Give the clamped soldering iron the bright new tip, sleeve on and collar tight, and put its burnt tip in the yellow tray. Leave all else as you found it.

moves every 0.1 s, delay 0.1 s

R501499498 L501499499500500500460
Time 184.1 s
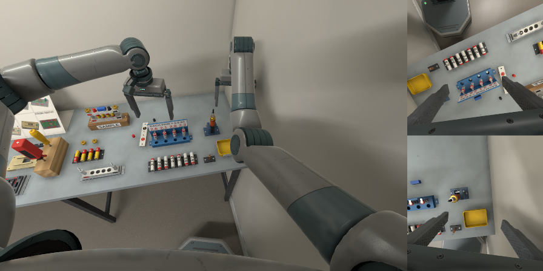C554 R533646396500600500600500490128e535608315 L451637371500600500400500509128e379568325

R502505495503500500500e504511493 L503500500500508500460
R502515489509500499500e509532480 L505501502500521500460
R503527478514500499500e515555462 L508503504500535500460
R503534467517500499500e520567447 L510504506500547500460
R504536456517500499500e521568437 L511505507500554500487
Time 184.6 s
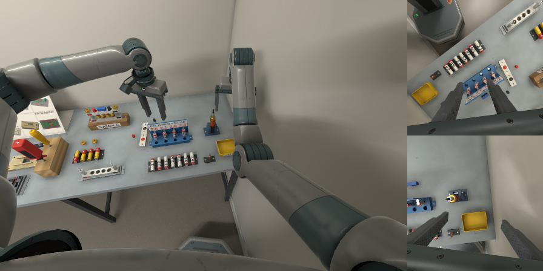C554 R534651393501600509600500490128e537618309 L452638372500600500404500530057e381568326

R504534449516500499500e519562432 L511505507501557500500
R505532445513500499500e524554432 L511505508501558500500
R505531443510499500500e523546433 L511505508501558500500
R507530442507499500500e520538434 L512506508500558500500
R509530441504499500500e507531433 L511506508500558500500
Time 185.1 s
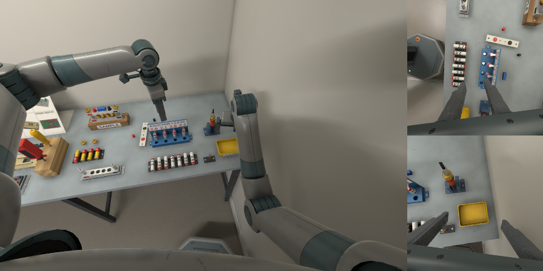C554 R536667370503595532600500491128e546645279 L457641377500600500467500594044e386567330

R510529440e503524434 L511506508501558500500
R511528439500499500500e504519436 L511506509501558500500
R512527438498499500500e509516439 L511506508501558500500
R513528437497499500500 L512506508500558500500
R514528438495499500500 L512505508500558500500
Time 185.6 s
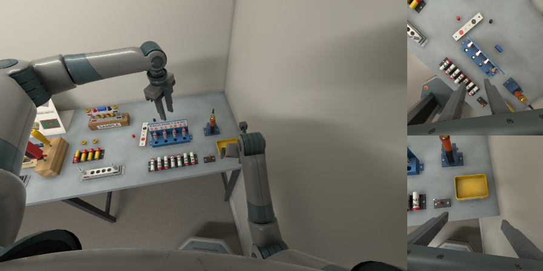C554 R540680343503594534600500492128e550657249 L462644381500600500552500585044e391567333

R514527438495499500500 L512505509501558500500
R514527438494499500500 L511506509501558500500
R514527437494498500500 L511506508501558500500e515500507
R514527437494498500500 L511506508500558500500e515497507
R513527438495499501500 L511505508500558500500
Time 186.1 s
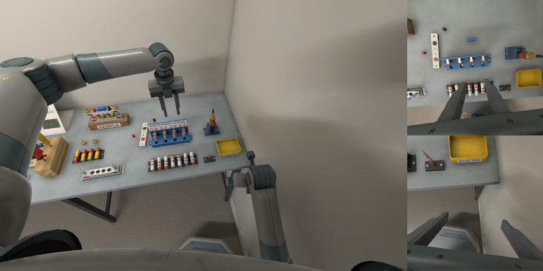C554 R545692317502596527600500494128e555659223 L466647385500600500599500514044e397568336

R512524443495499501500 L510505508500555500500
R510521451496499500500 L510505507500550500500
R507514466497499500500 L507503505500537499500
R504508481 L504502502500521499500
hold
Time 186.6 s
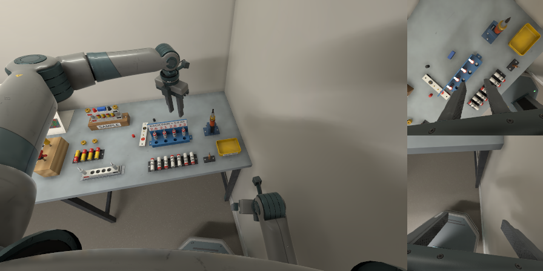C554 R549701296501598521600500496128e560656200 L470650389500600499583500445044e403568339

L501499499501502500500
hold
hold
hold
L500499499
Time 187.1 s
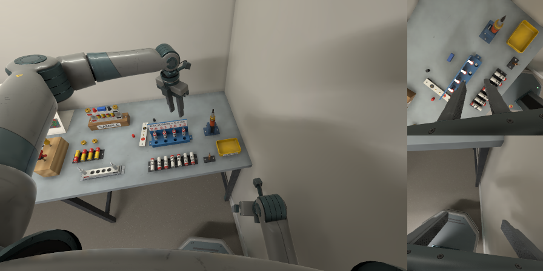C554 R549702295501598521600500496128e561655199 L470650389500600500581500441044e403568339

hold
R501499498 L500499498
hold
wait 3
B500501499
B501506490
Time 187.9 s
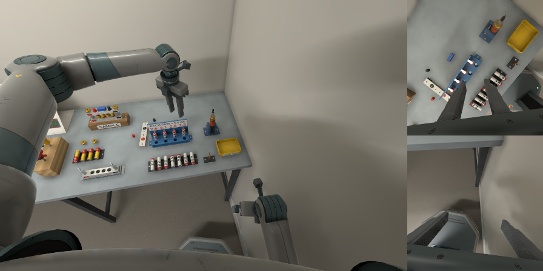C554 R549702295501598521600500496128e561655198 L470650389500600500581500441044e403568339

L500498499 B502516475
B503527459
B505536447
B506542438
B507546432
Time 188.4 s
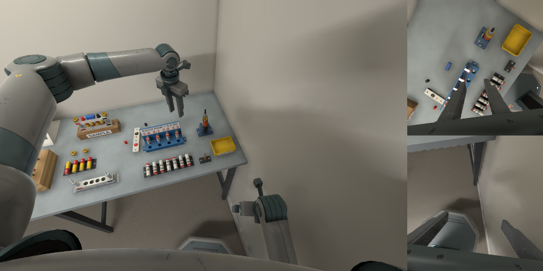C554 R549702295500598521600501496128e560655199 L469649389500600500581500441044e401568339

B507546431
B507543435
B505537442
B504530453
B503521468
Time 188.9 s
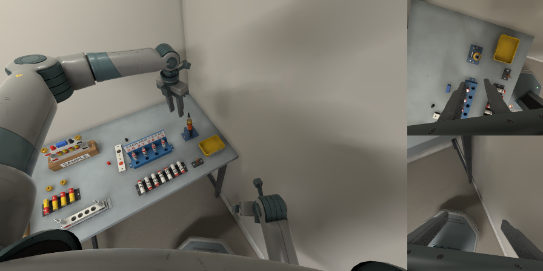C554 R550702295501598521600500496128e562655198 L470650389500600500581500442044e404568339

B501510485
hold
hold
hold
hold
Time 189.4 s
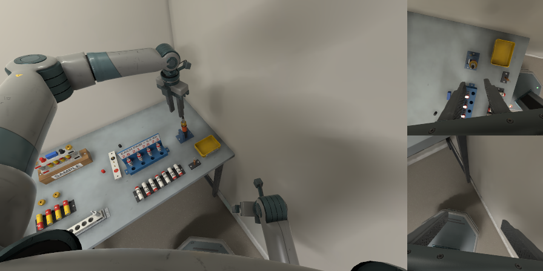C554 R550702294501598521600500496128e561655198 L470649388500600500581500441044e403568339

hold
L503510507
L509522515
L513534519
L512540518
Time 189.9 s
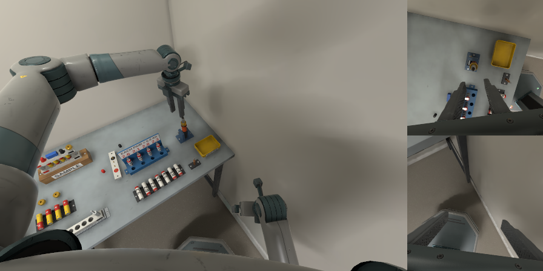C554 R550702295501598521600500496128e561655199 L471653391500600500581500442044e406570340

L508544512
L503544505
L501541500
L499536498
L500523498
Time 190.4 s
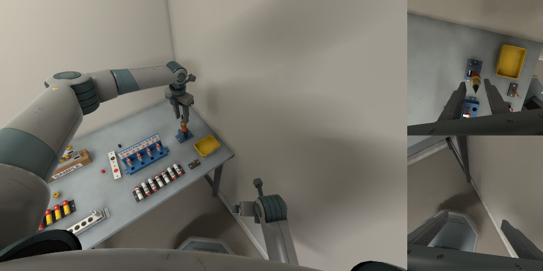C554 R549702294501598521600500496128e561655198 L474671396500600500581500442044e415581340

L500511499
hold
L500499499500499500500
hold
L500498499500500500460
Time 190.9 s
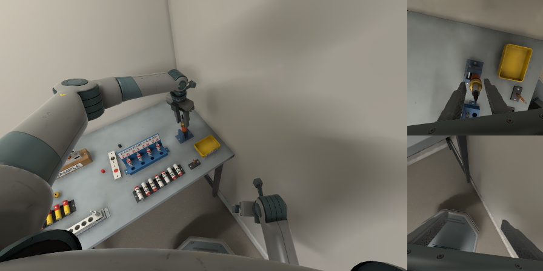C554 R549702294501598521600500496128e561655198 L474678396500600500581500442044e416584339

L501499499500500500460e504497502
L502499499500496500460
L501499500500476500490
L501499500500454500490
L500499500500438500490
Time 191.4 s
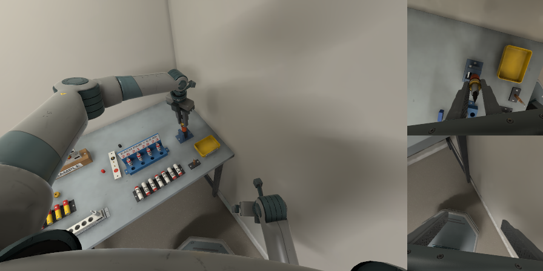C554 R549702295501598521600500496128e561655199 L474678396500600500586500449027e417584340

L500499500500432500500e501505499
L500499500500430500500
L500499500500430500500
L499499500500430501500
L499499500500430501500e503505499
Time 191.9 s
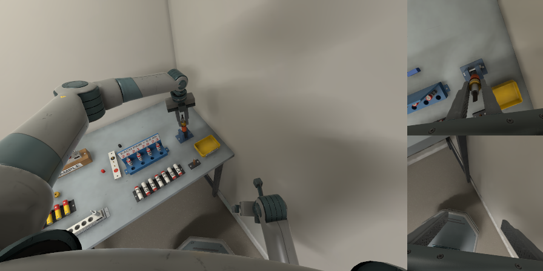C554 R549702295501598521600500496128e561655199 L475677396501600500590499543027e416586339

L499499500500430501500
L499499500500430500500
L499499499499430500500
L499499499499430500500e503506498
L498499499499440500500
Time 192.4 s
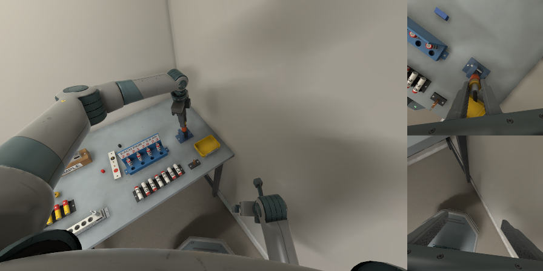C554 R549702295501598521600500496128e561655199 L475677396501600500508500600027e416589337

L499499499499463500500
hold
hold
L499499498500499500500
hold
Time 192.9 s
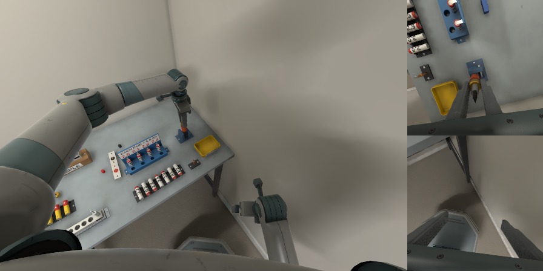C554 R549702295501598521600500496128e561655198 L475678396501600500455500590027e416590337

hold
hold
L498499498500500500511
hold
hold
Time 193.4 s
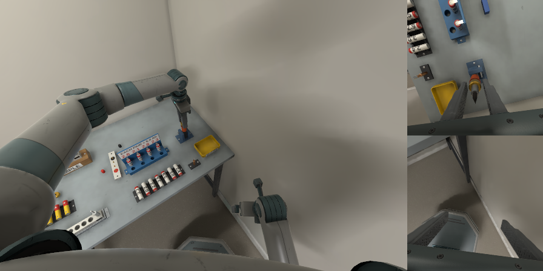C554 R549702294501598521600500496128e561655198 L474678396500600500455500589038e416590337

L501499499
L501499499500511500500
L501499499500533500500
L501498499500553500500
L500498499500565500500e503492504
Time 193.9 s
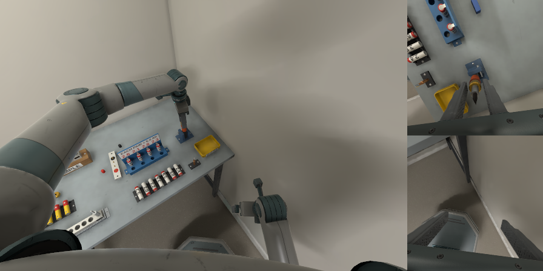C554 R549702295501598521600500496128e561655198 L474678396501600500476500597038e416590337

L500498499500568500500
L500499499501569500500
L500499499501569500500
L500499499501570500500e502493503
L500498499500570500500
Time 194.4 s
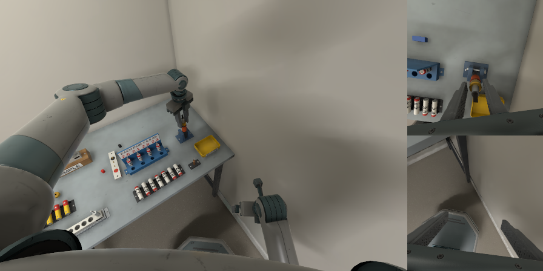C554 R549702295501598521600500496128e561655198 L474678396500600500571500571038e416587338

L501498499500570500500
L501499499500569500500
L500499499500569500500e502494502
L500498499500568500500
L500498499500550499500
